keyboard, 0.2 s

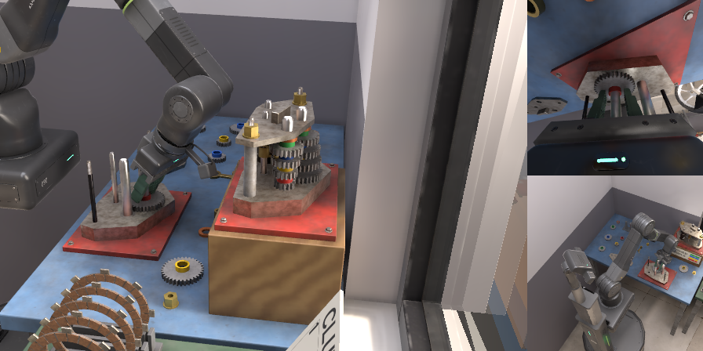R -207 505 963, -44 86 23, -46 0 -89, 32. Base. Camera 566, 1 44 90, 100 -3 0

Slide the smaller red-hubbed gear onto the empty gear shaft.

> r17 s1
